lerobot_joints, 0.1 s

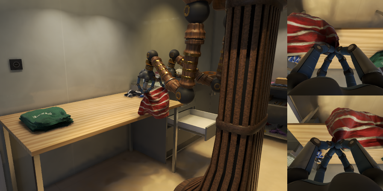R joints -37 2 23 126 -6 -110 -33, 566 -139 1011, 31 -1 -95, 69 70 22, 8, tips 0 -16 174, 12 0 172, -1 12 171, -10 1 171. L joints -27 3 11 124 -6 -110 -32, 570 120 1008, 31 -1 -95, -66 72 -22, 4, tips 0 11 176, 14 -1 175, 0 -13 176, -10 3 175. Torso joints 530. Base. Camera -474 1220 1319, 67 -71 -22, -73 -69 0
{"right_j1.pos": -36.5, "right_j2.pos": 2.1, "right_j3.pos": 22.5, "right_j4.pos": 125.6, "right_j5.pos": -5.8, "right_j6.pos": -109.9, "right_j7.pos": -32.9, "right_grip.pos": 4, "right_thumb_x.pos": 0.0, "right_thumb_y.pos": -15.8, "right_thumb_z.pos": 174.0, "right_index_x.pos": 12.0, "right_index_y.pos": -0.4, "right_index_z.pos": 171.9, "right_middle_x.pos": -1.3, "right_middle_y.pos": 11.5, "right_middle_z.pos": 171.1, "right_ring_x.pos": -10.2, "right_ring_y.pos": 1.0, "right_ring_z.pos": 170.9, "left_j1.pos": -27.0, "left_j2.pos": 2.9, "left_j3.pos": 10.6, "left_j4.pos": 124.1, "left_j5.pos": -5.5, "left_j6.pos": -109.5, "left_j7.pos": -32.2, "left_grip.pos": 2, "left_thumb_x.pos": 0.0, "left_thumb_y.pos": 11.0, "left_thumb_z.pos": 175.6, "left_index_x.pos": 13.7, "left_index_y.pos": -1.1, "left_index_z.pos": 175.4, "left_middle_x.pos": -0.3, "left_middle_y.pos": -13.1, "left_middle_z.pos": 176.1, "left_ring_x.pos": -10.2, "left_ring_y.pos": 2.6, "left_ring_z.pos": 174.7, "t1.pos": 530.5, "forward.pos": 0.0, "left.pos": 0.0, "turn_left.pos": 0.0}

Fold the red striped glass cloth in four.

{"right_j1.pos": -36.5, "right_j2.pos": 2.2, "right_j3.pos": 22.5, "right_j4.pos": 125.5, "right_j5.pos": -5.8, "right_j6.pos": -109.9, "right_j7.pos": -33.0, "right_grip.pos": 0, "right_thumb_x.pos": 0.0, "right_thumb_y.pos": 5.2, "right_thumb_z.pos": 159.6, "right_index_x.pos": -16.9, "right_index_y.pos": -0.2, "right_index_z.pos": 150.5, "right_middle_x.pos": -0.3, "right_middle_y.pos": -15.2, "right_middle_z.pos": 150.9, "right_ring_x.pos": 15.8, "right_ring_y.pos": 0.0, "right_ring_z.pos": 150.4, "left_j1.pos": -27.0, "left_j2.pos": 3.0, "left_j3.pos": 10.6, "left_j4.pos": 124.0, "left_j5.pos": -5.5, "left_j6.pos": -109.5, "left_j7.pos": -32.2, "left_grip.pos": 0, "left_thumb_x.pos": 0.0, "left_thumb_y.pos": -13.8, "left_thumb_z.pos": 156.8, "left_index_x.pos": -23.6, "left_index_y.pos": -0.2, "left_index_z.pos": 145.5, "left_middle_x.pos": 0.2, "left_middle_y.pos": 24.7, "left_middle_z.pos": 144.7, "left_ring_x.pos": 24.5, "left_ring_y.pos": 0.4, "left_ring_z.pos": 146.0, "t1.pos": 530.5, "forward.pos": -22.8, "left.pos": 45.0, "turn_left.pos": 0.0}
